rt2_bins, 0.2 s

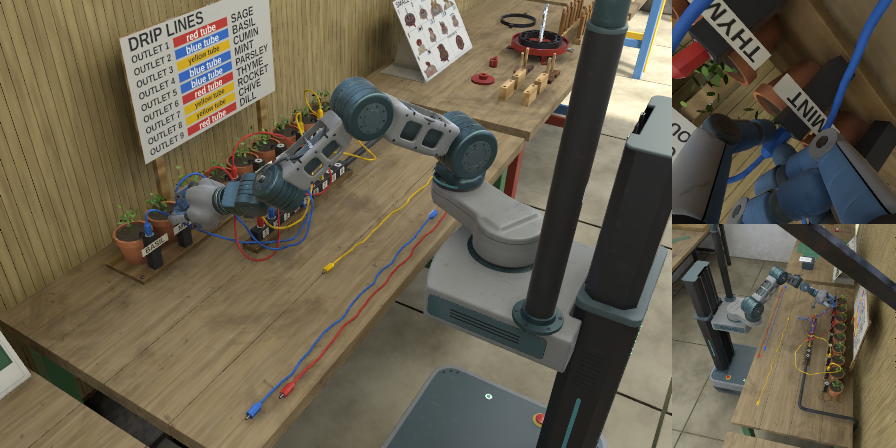R 730 259 117, 89 0 -46, -2 100 -4, 3, tips 0 -23 160, -17 0 123, 0 0 148, 23 0 94. Base. Camera -217 1057 916, 45 -68 -58, -84 -54 -1

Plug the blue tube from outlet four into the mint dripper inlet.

0 128 128 130 128 128 128 255 128 128 128 128 128 128 128 128 128 128 128 128 128 128 128
